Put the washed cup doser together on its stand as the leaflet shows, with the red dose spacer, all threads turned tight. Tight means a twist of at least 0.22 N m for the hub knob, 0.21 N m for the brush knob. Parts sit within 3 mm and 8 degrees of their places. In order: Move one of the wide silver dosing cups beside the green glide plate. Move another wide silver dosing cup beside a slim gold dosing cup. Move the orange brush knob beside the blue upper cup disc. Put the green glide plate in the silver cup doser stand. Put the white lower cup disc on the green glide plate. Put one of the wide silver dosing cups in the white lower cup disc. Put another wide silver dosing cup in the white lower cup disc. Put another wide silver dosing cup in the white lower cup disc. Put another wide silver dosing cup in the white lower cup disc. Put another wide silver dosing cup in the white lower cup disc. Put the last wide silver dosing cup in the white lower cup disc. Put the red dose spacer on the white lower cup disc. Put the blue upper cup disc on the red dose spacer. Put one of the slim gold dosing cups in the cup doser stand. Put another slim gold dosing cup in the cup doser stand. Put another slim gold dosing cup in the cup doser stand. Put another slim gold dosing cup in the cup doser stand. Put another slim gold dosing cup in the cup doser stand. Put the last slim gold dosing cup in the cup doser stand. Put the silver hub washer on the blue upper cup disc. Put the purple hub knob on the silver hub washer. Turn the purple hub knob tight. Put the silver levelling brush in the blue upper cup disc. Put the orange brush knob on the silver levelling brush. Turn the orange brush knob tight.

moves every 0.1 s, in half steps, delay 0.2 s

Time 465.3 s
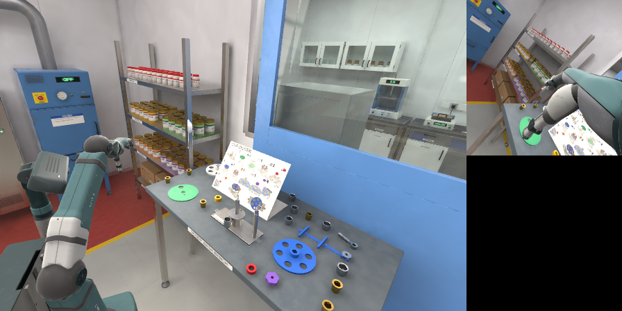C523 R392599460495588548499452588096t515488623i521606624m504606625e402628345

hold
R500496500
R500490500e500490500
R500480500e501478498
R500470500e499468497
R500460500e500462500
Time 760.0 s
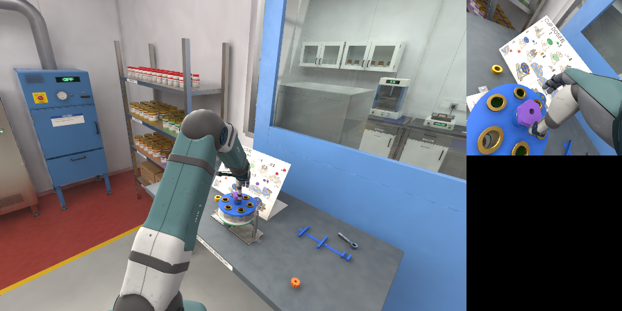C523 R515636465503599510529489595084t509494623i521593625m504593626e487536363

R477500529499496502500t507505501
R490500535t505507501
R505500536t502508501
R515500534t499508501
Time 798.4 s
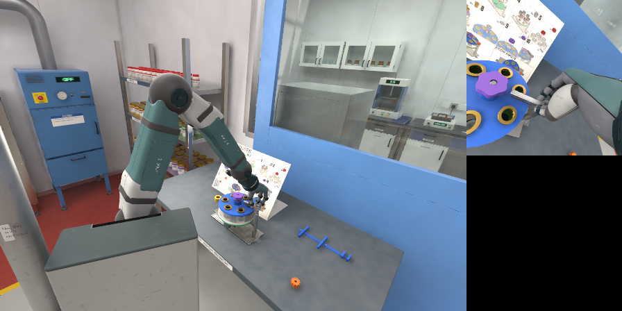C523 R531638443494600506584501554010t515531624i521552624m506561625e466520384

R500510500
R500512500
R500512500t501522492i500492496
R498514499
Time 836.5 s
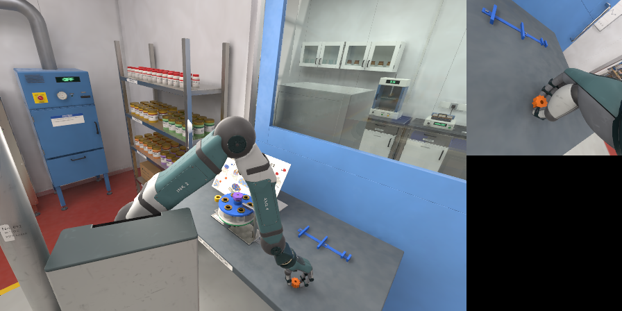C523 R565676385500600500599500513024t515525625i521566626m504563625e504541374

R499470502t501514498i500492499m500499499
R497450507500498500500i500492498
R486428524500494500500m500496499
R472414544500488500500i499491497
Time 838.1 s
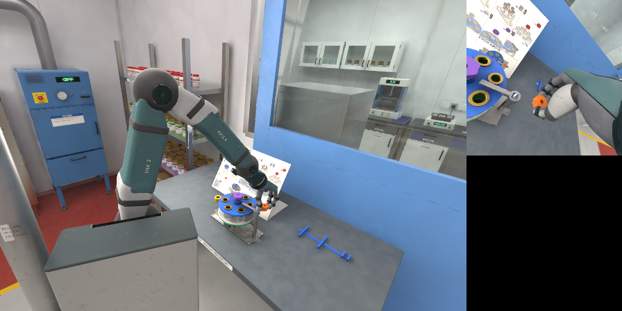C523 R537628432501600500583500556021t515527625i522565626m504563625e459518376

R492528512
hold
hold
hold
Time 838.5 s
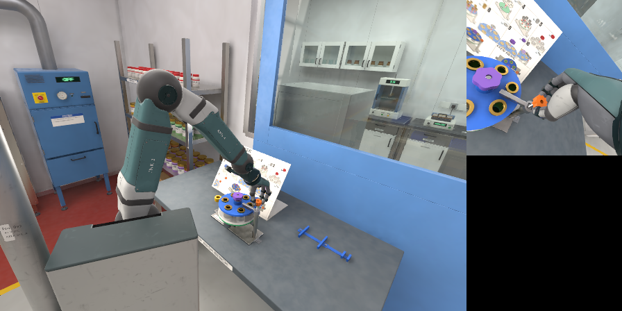C523 R532631440500600500579500561021t515527625i522565626m504563625e461518379

R503504499501498498500
R504508497499498497500
R501516498
R500520500
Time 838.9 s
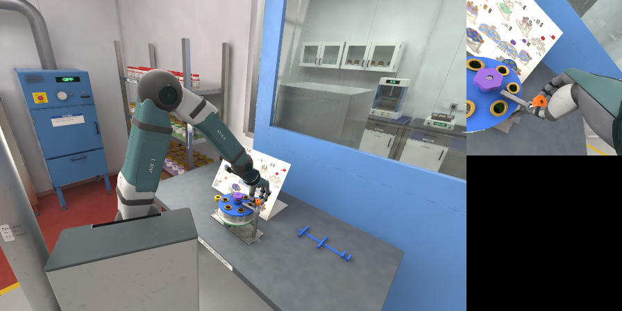C523 R532632440501600500578500562021t515527625i522565626m504563625e462519380

R500522500
R500520500
R500512500
hold
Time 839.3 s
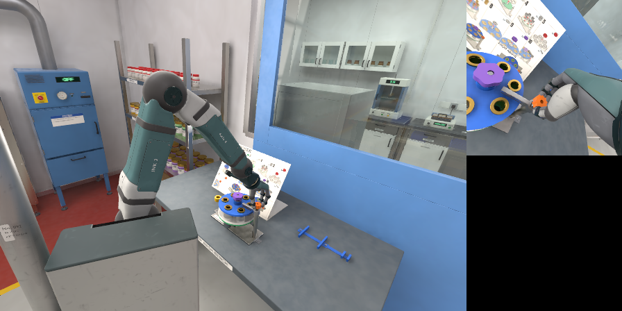C523 R532636440501600500578500562021t515527625i522565626m504563625e464519381

hold
R502504501t501507499i499495499m500498500
R504502502501500498500t499500500i500499500m500499500
Rt500498500i500502500m500502500
R505502503501500498500t500497500i500505500m500505500
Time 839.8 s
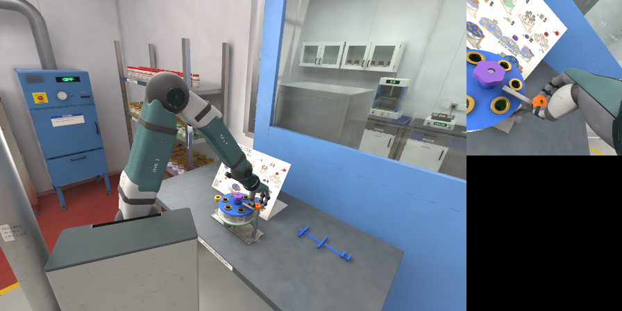C523 R532637440501600500578499562022t515527625i522565626m504562625e465520382

R505500503501500498500t500492499i500511500m500512500
R505498503504500497500t500479499i500521500m500519501
Rt500471498i500523500m500524501
R504500502503500499500t500482499m500519500
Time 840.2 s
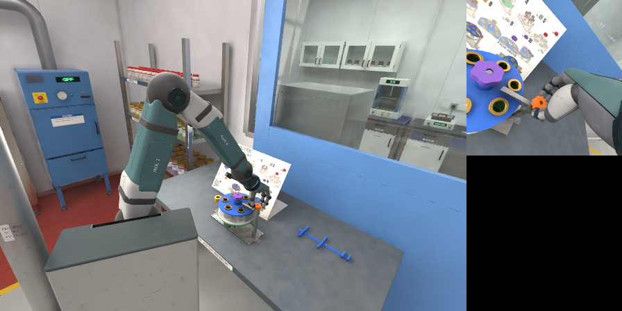C523 R533637440502600501578497562038t515519625i522573626m504571625e465520382

R503498504503500499500t500495499
R503498504504500497500t500503500
R504498502
R504500502501500498500
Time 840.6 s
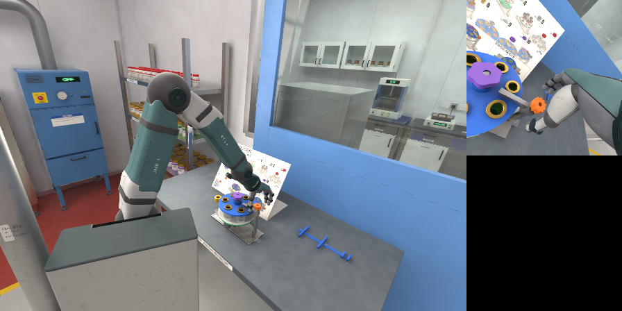C523 R534637441504600502578496562079t515498624i522593626m504592625e465520383

R505500503501500498500
R503498504503500499500
R503498504504502497500
R504498502
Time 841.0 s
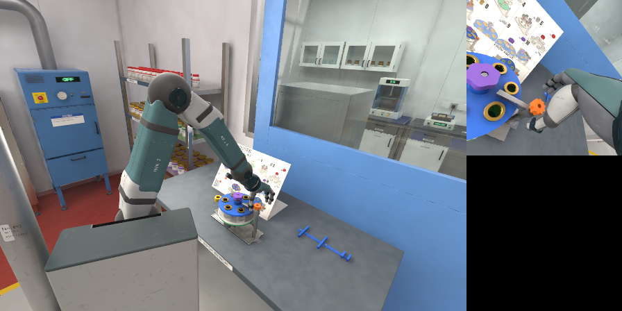C523 R535637441505600504578494562078t515500624i522593626m504593625e465520383

R504500502501500498500
R504498502501500498500
R503498504502500496500
R504498506
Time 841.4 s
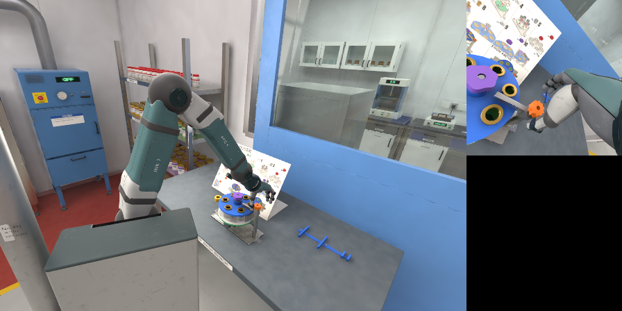C523 R536636442507600505579491561078t515500624i522593626m504593625e466520383

R503500521501498498500
R503500535500494500500
R510502536
R519500529
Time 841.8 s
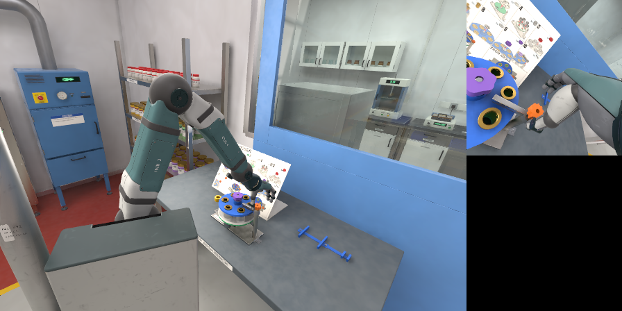C523 R536636444508599507578490562078t515500624i522593626m504593625e466521384

R528500520t499505501
R531500510501502498500
R529500500501504498500t491508501
R527502491501504498500
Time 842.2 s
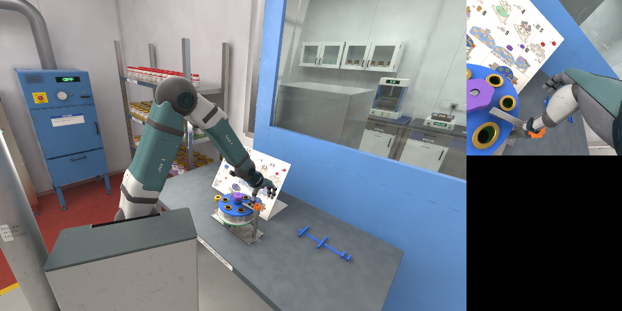C523 R540636450507600506577490563083t524495624i522593626m504593625e470523387

R521500483501504498500t487510502
R515500478499504497500t481511502
R503500475t477510502
R490502475498498499500t472501501
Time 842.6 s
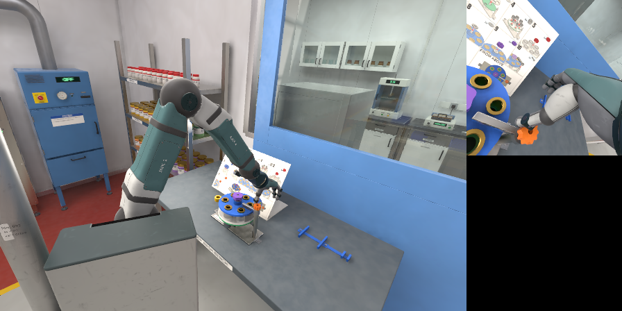C523 R544636448508599507580490559081t537497623i522593626m504593625e471523387

R474502485t477495498
R470500499498496499500t494493499
R472500507498494499500t503493500
R476502513500494500500t509494500
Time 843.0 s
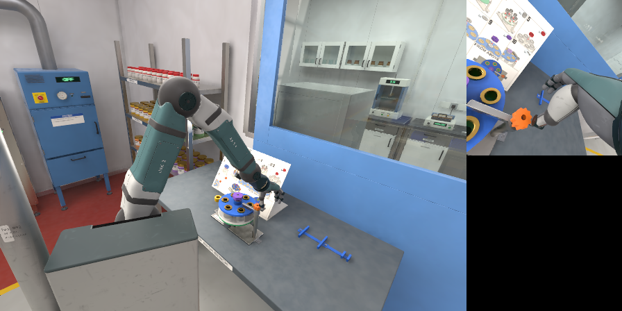C523 R544636443508599507581490558071t510507625i522593626m504593625e470522385

R479500521500494500500t509496500
R485500526500494500500t512499501
R500500529500496500500t513503501
R513500528t512506502
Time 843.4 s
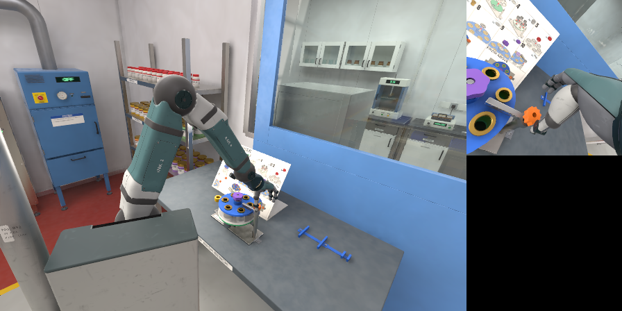C523 R538636445508599506578490562081t506497623i522593626m504593625e468521385

R524500520t507509501
R528500511500502500500t501510501
R529500499500504500500t497510501
R528500489500506500500t495508501
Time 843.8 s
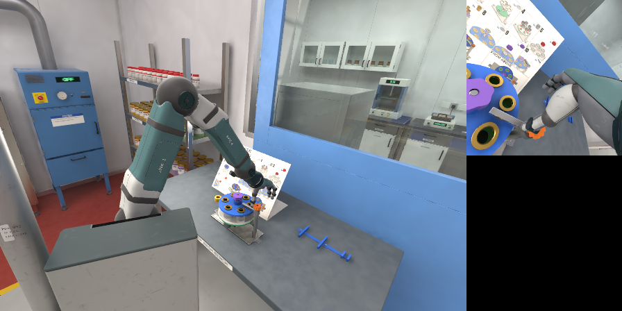C523 R540636450508600506577490563082t525496624i522593626m504593625e470523387

R520502481501506498500
R509502476501504498500t490499500
R495502473500504500500t488495500
R485504475t485490499
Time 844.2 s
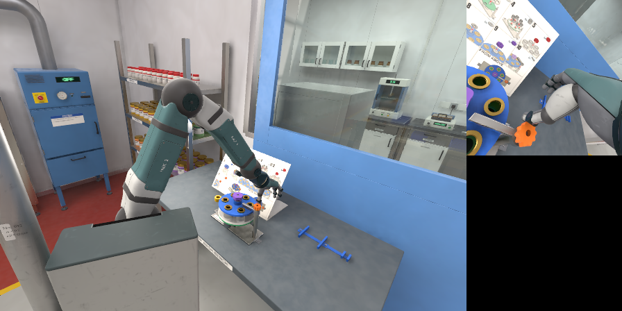C523 R545636448508599507580489560068t527510625i522593626m504593625e472523387

R478504481t487486499
R473504487498498499500t492483498
R471502500500496500500t499485498
R473500509500494500500t502489499
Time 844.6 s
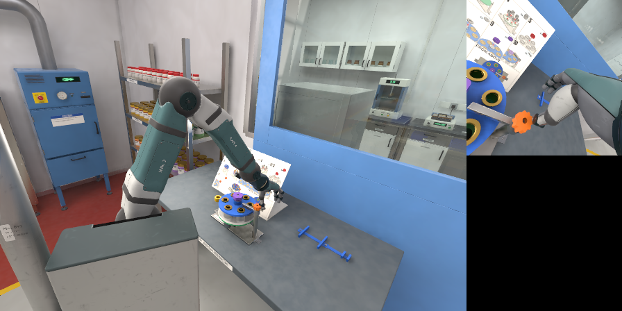C523 R543636443508599506580490559071t508507624i522593626m504593625e469522385

R482500518500494500500t505494500
R491500524500494500500t505498500
R501500527t507501501
R509500527500498500500t507504501
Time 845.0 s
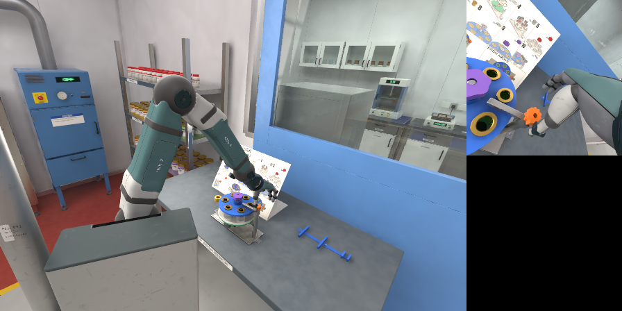C523 R538636446508599506578490562085t508492623i522593626m504593625e468521385

R521500521t506508502
R529500514501502498500t503511502
R532500502501504498500t497513502
R528500491500506500500t493514502
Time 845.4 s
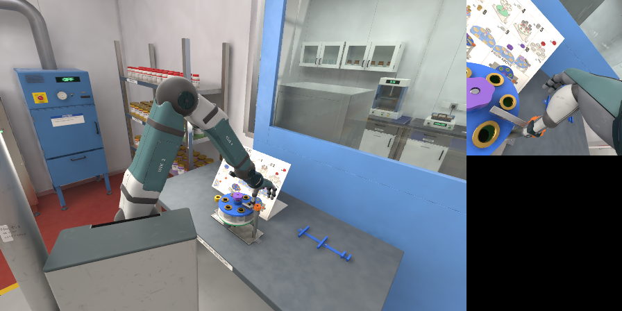C523 R539637449508600506577490563088t520490623i522593626m504593625e469522387

R521500483500504500500t491513501
R516500476501504498500t485512501
R504502473t480507501
R487502476498500499500t481497500
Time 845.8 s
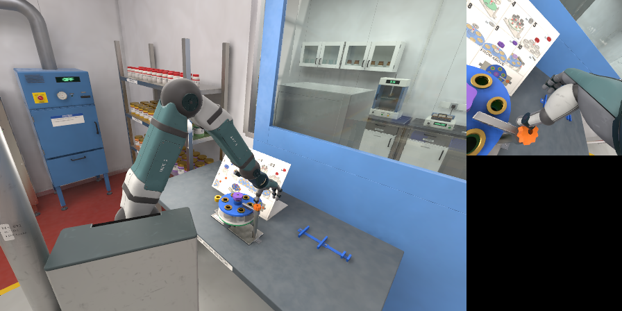C523 R544636448507600506580490560078t535500623i522593626m504593625e472523387

R474502485498498499500t483494499
R472502493t488491499
R474502503500496500500t494489499
R475500510500494500500t500490500
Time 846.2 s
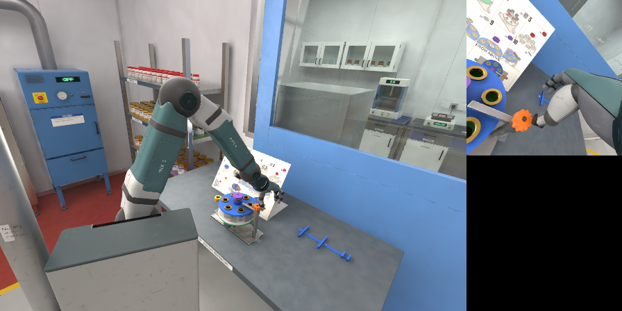C523 R543637443508599506580490559067t508510624i522593626m504593625e469522385

R480500519500494500500t503493500
R488500525500494500500t506496501
R501500527500496500500t510499501
R512500526t513503502
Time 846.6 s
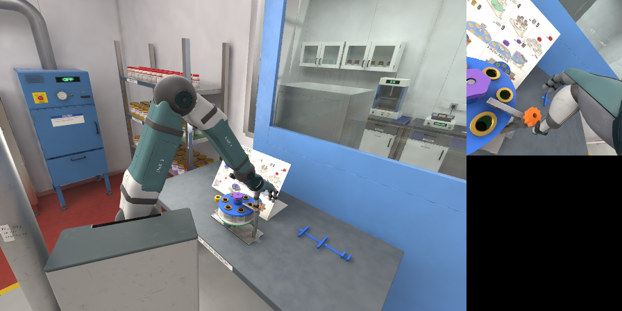C523 R538637445508599506578490561080t502498623i522593626m504593625e468521385

R523500522t514508503
R532500517t511512503
R535502506501504498500t503515502
R530502492501506498500t496517502
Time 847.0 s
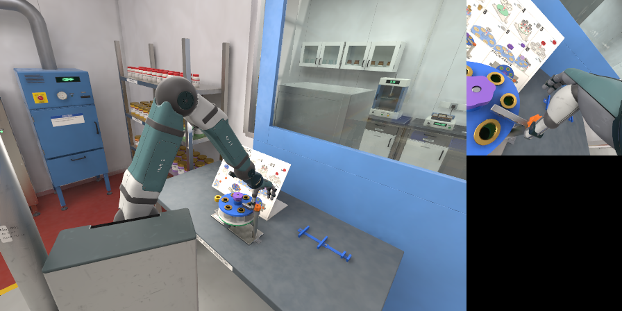C523 R539637449507600506577490563090t520488623i522593626m504593625e470523387

R522500482501506498500t491515501
R514500476501504498500t486510501
R499502473500502500500t485501500
R489502477t487495500
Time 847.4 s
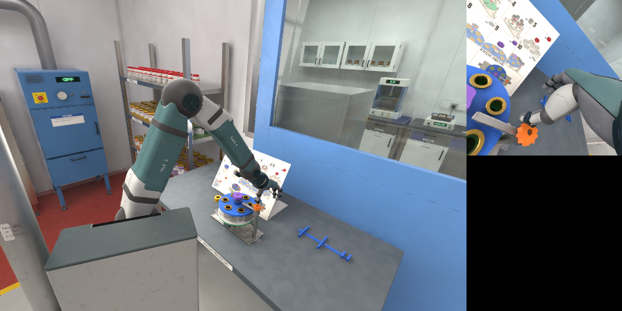C523 R545637448508599507580490559068t527510624i522593626m504593625e472523387

R489502486500500500500t490491499
Rt494488499
R499502497500500500500t499487499
Rt501489500
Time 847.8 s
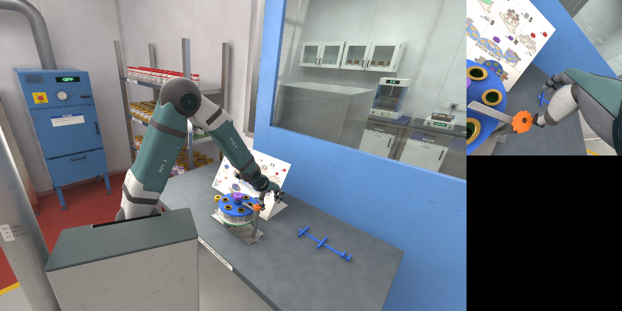C523 R544637444508599506581490558066t511512624i522593626m504593625e471522386

R498500499t503492500
R496500498t505495500
R493500497t505497500
R489500495t506499500
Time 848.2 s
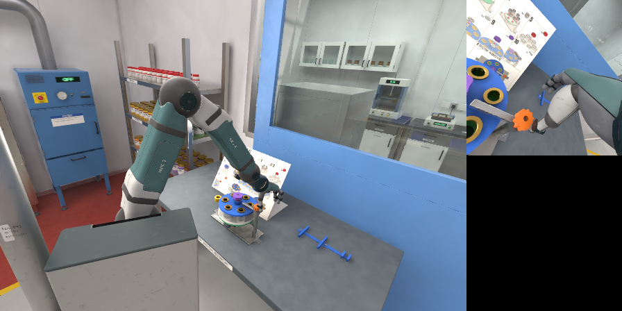C523 R544637443508599506581490558080t509498624i522593626m504593625e471522385

R488500497500498500500t507499500
R487500498t508500500
R488500501500498500500t508500501
R489500504t508502501
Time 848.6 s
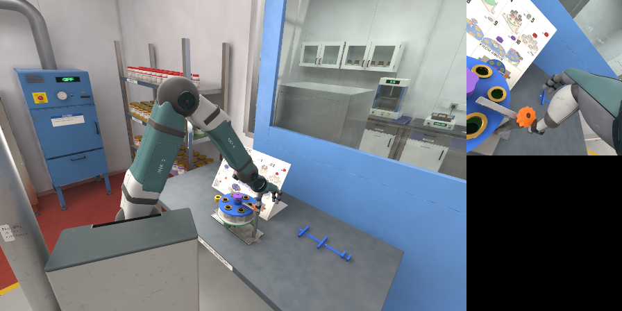C523 R542637443508599506580490559080t511498624i522593626m504593625e470522385

R490500506500498500500t508503501
R492502507t508504501
R493502510500498500500t507505501
R495500511t506507501
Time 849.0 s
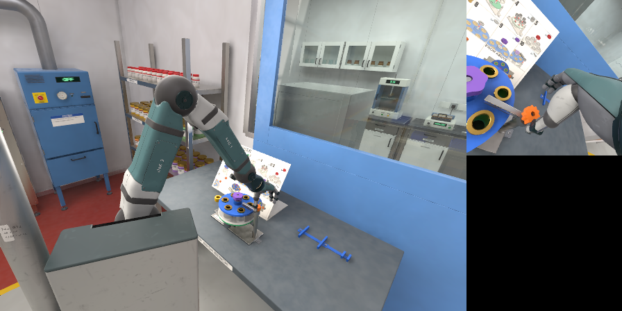C523 R539637444508599506579490561082t514496624i522593626m504593625e468521385

R497500512500498500500t505508501
R498500513t503509501
R500500513t502509501
R502500514500500500500t500510501
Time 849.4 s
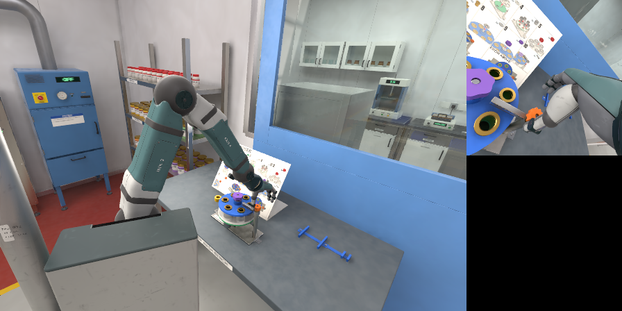C523 R538637446508599506577490563082t519496624i522593626m504593625e468522386

R505498513500498500500t499510501
R507498512t497510501
R509498513t496510501
R512498512t494510501
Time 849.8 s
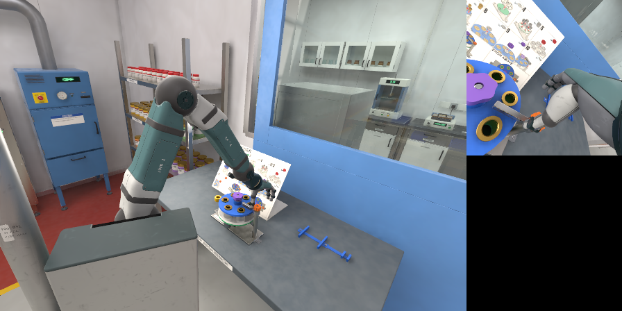C523 R537637448508600506577490563080t521498624i522593626m504593625e469522386

R513500510t493510501
R514500509t491509500
R514500507t489508500
R514500502500500500500t488505500
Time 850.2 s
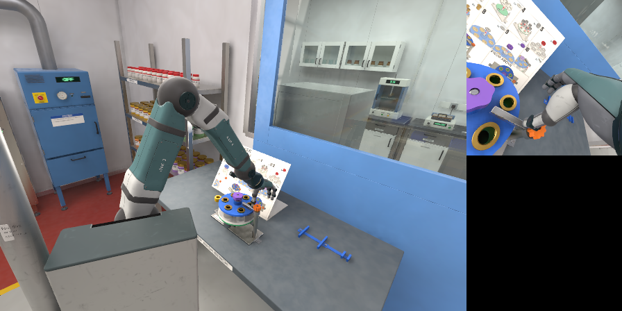C523 R539637450508600506577490563077t522501625i522593626m504593625e470523387

R513500500t486502499
R510500498500500500500t487497499
R506500496500500500500t489493499
R505500494500502500500t493490499
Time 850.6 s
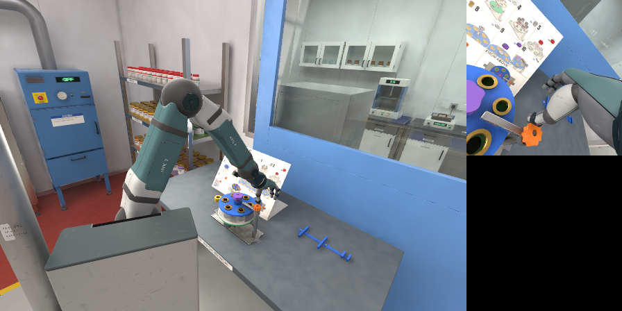C523 R542637450508600506578490562067t517511625i522593626m504593625e471523388

R506502492t495489499
R505502489500502500500t498488498
R503502488t499487498
R502502487500502500500t500486498
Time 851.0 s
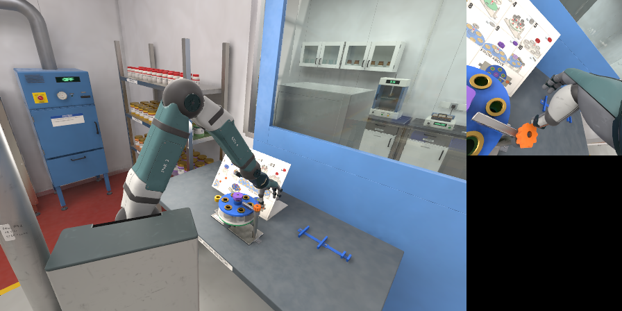C523 R545637449508599506579490561070t510508625i522593626m504593625e472524388

R500502487t501485498
R497502483500502500500t501485498
R492502483t501485498
R491504482t500483497
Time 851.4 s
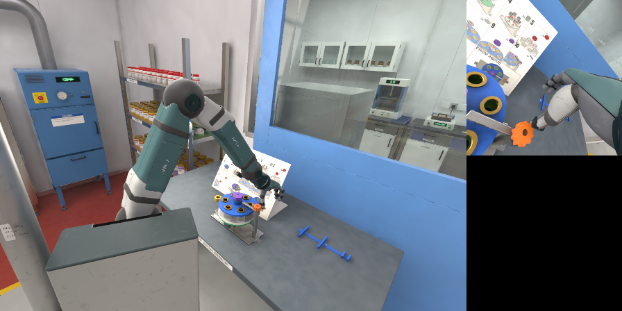C523 R546637447508599507580489559072t513506625i522593626m504593625e472523387

R488504483t500482497
R497500501500500500500t500480496
R503498508t504486497
Rt507489498
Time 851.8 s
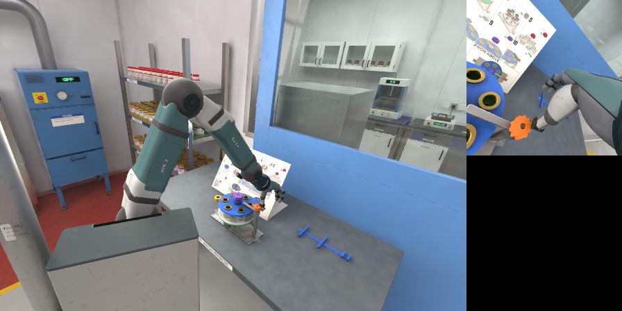C523 R545637445508599506580490559077t510500624i522593626m504593625e472523386

Rt509494499
Rt511498500
Rt513500500
R502498496t510509502i499493500m500492500
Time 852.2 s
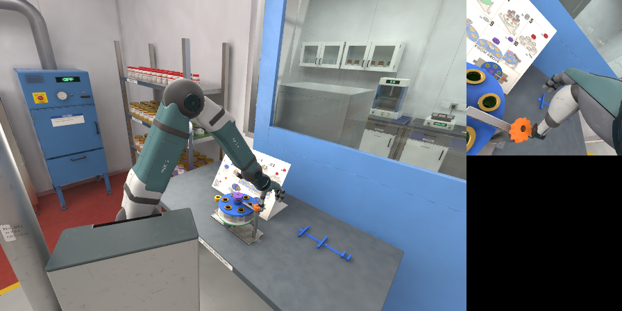C523 R546637446509599507580489559085t507493622i522593626m504593625e472523387

R507494494499504502500t508516502i499490500m500488500
R514486493t508516502i500490500m500488500
R514480493t506513501i500491500m500495500
R512478494500504500500t502504501i500496500m500495500
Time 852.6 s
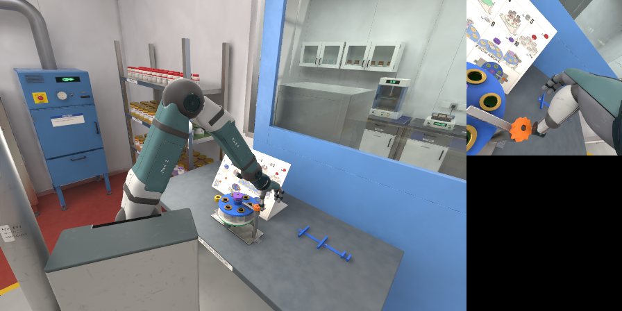C523 R546637446508599506580490560071t510501623i521587626m504586625e472523387

R503482495t500504501i500496500
R493490497497498501500t500503500
R477498493492490498500
R459504487486480498500i500497500m500499500
